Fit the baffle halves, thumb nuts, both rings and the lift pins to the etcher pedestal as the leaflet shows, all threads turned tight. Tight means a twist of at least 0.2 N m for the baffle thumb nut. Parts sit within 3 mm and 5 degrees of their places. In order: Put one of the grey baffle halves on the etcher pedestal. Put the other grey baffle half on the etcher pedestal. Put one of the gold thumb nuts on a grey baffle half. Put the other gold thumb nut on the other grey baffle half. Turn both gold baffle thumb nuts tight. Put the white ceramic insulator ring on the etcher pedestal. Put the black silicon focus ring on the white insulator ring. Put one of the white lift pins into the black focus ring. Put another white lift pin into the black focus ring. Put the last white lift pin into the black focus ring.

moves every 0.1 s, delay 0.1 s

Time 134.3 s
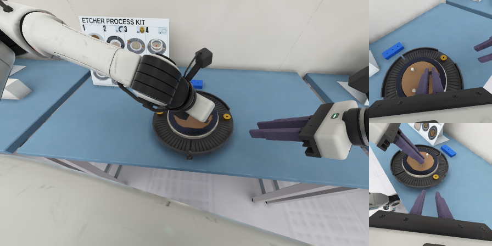C552 R552575304458577549577500564033e633531218 L517578325543577548575500434009e418513316

L500505500
L500505500
L500505500
L500505500
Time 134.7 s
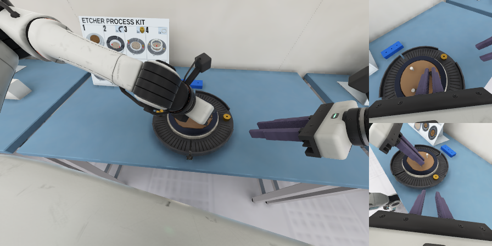C552 R552575304458577549577500564033e633531218 L517580325542577548575500434009e418515316

L500504500500500500510
L500503500
L500502500
hold
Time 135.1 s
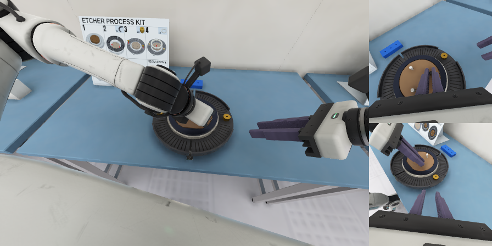C552 R552575304458577549577500564033e633531218 L517581325543577548575500434013e418516316

hold
hold
hold
L500490500
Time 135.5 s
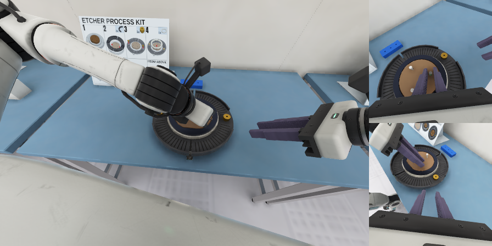C552 R552575304458577549577500564033e633531218 L517582325542577548575500434019e418516316

L497480501500499500500e495486495
L483479508500496500500e483485490
L468483514500492500540
L457487519500489500540
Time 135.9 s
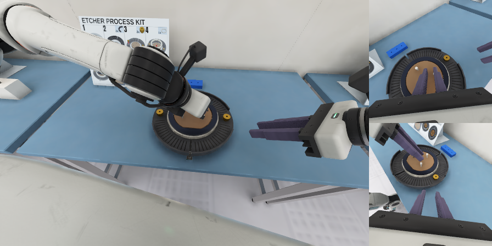C552 R552575304458576549577500564033e633531218 L512574328540577550578500437019e415511314

L452490522500487500540
L450491522500486500540e463504479
L450492522500486501523e464504478
L450492522500487501500e466505476
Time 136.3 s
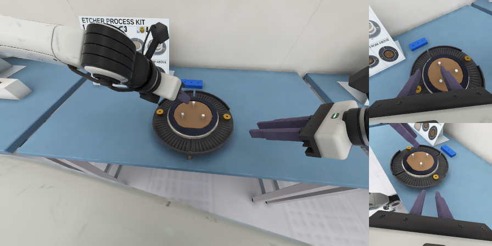C552 R552575304458576549576500564033e633531217 L488569338529576558590500455070e394513303

L449491522500487501500e469507475
L450491521500487500500e473509475
L450492521500486500500e475510476
L449492521500486501500
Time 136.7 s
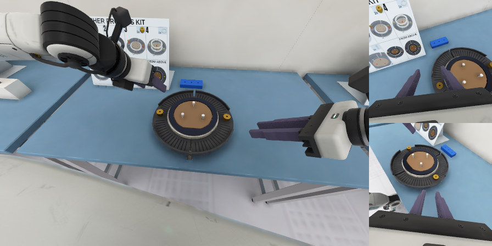C552 R552575304458577549577500564033e633531217 L469566346519577561596499471070e383516295

L450491521500487501500
L450491521500487500500
L449491521500486500500
L450491521501486501500
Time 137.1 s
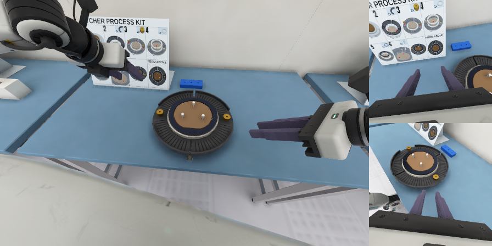C552 R552575304458576549577500564033e633531217 L446562355506577564600499491070e375521285

L451491521501487501500
L454492519500488501500
L458493516500489500500
L469494513500492500500
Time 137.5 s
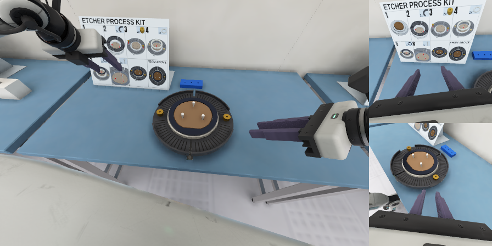C552 R552575304458577549577500564033e633531217 L423558365493577564599500512070e370525278

L480496508500494501500
L491498504
hold
L500500500501500500500
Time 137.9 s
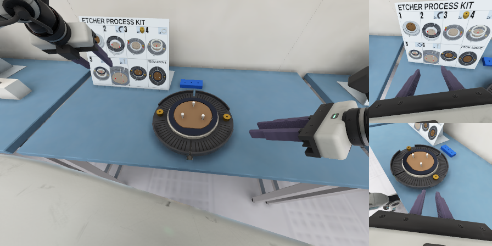C552 R552575304458577549577500564033e633531218 L418557367489577563599500517070e370525278

hold
hold
hold
hold
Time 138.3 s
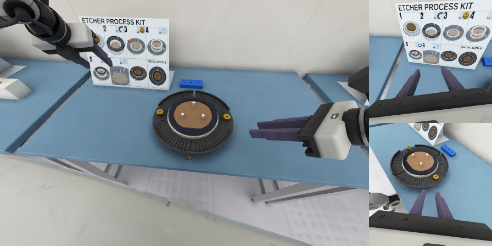C552 R552575304458577549577500564033e633531218 L418557367489577563599500517070e370525277

hold
hold
hold
hold
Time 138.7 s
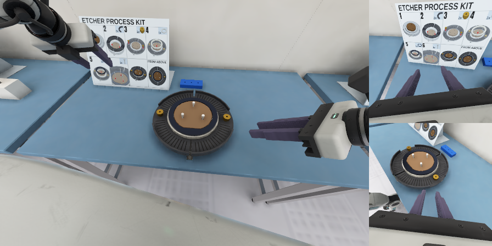C552 R552575304458577549577500564033e633531218 L418557367489577563599500517070e370525277

hold
hold
hold
hold
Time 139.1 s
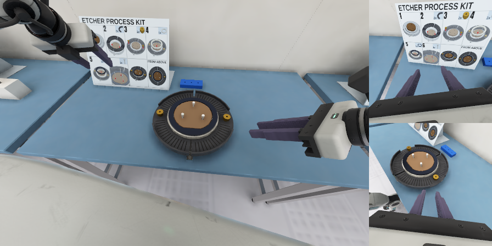C552 R552575304458577549577500564033e633531218 L418557367489577563599500517070e370525277

done
